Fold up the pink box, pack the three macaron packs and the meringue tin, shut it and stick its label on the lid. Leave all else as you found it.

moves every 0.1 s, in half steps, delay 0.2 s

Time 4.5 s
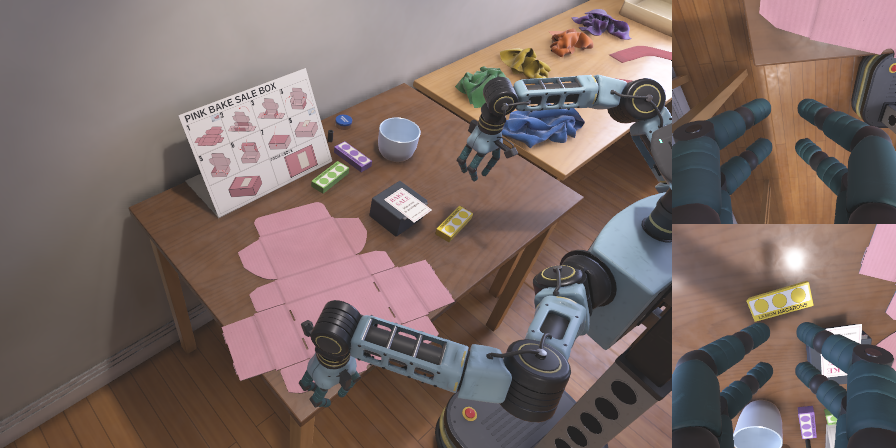C547 R603716500500600500417500444019t519482631i519517631m481517631r481483631e679657496 L510737359500600500583500556019t519518631i519482631m481482631r481518631e583678336

B491556490
B491559490
B491560489
B491561489
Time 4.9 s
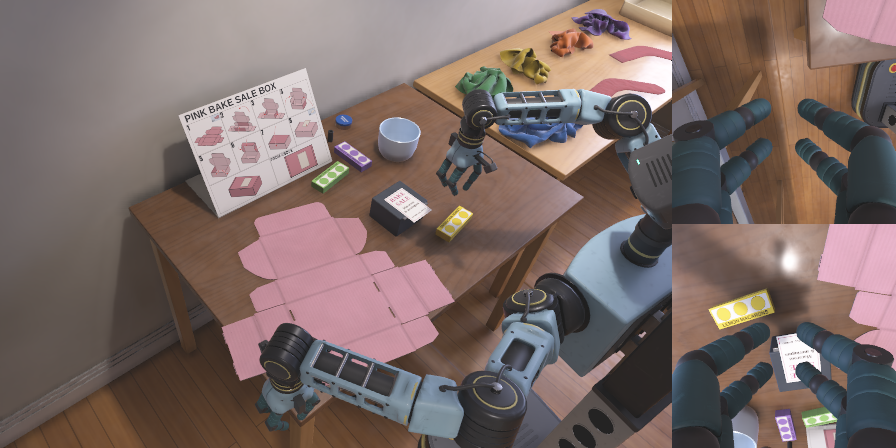C547 R587716485500600500416500446019t519482631i519517631m481517631r481483631e664657479 L490737347500600500584500554019t519518631i519482631m481482631r481518631e563678322

B490562489
B490563488
B490562488
B490562489
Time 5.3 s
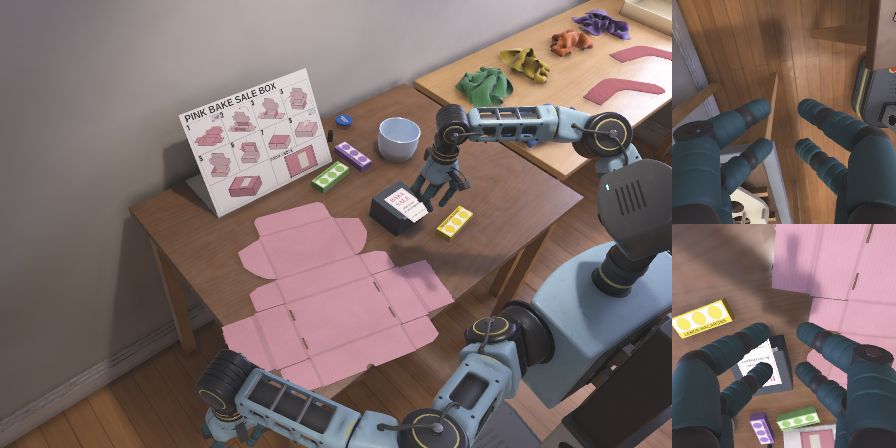C547 R570716469500600500414500449019t519482631i519517631m481517631r481483631e646657461 L468737335500600500586500551019t519518631i519482631m481482631r481518631e539678307

B491561489
B491560489
B491559489
B491557490
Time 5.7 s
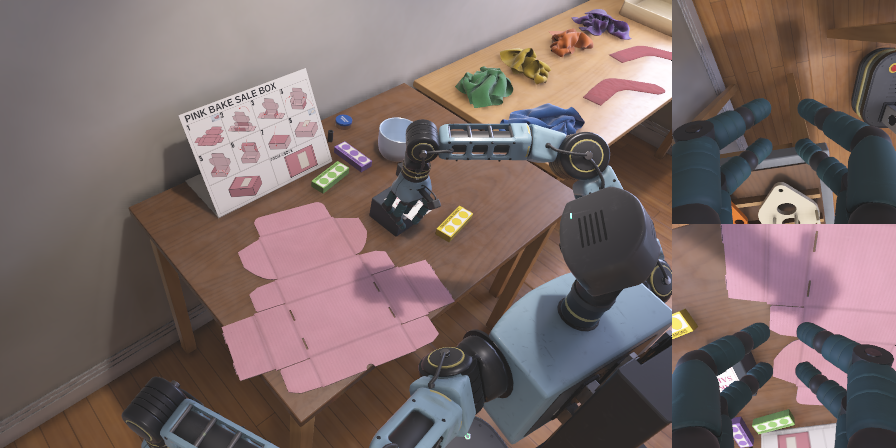C547 R552716454500600500412500452019t519482631i519517631m481517631r481483631e628657444 L445737323500600500588500548019t519518631i519482631m481482631r481518631e516678294

B492555490
B492552491
B492549491
B493546491
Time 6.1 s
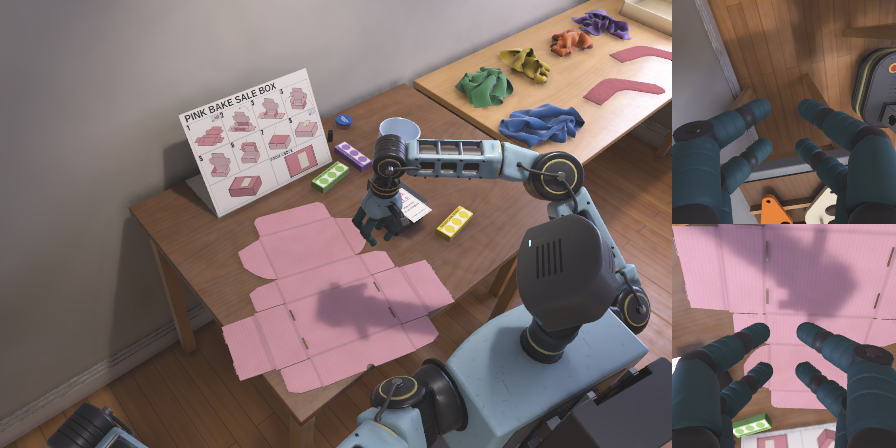C547 R535716442500600500411500455019t519482631i519517631m481517631r481483631e611657428 L425737314500600500589500545019t519518631i519482631m481482631r481518631e494678282

B493543492
B494539493
B494535494
B495531494
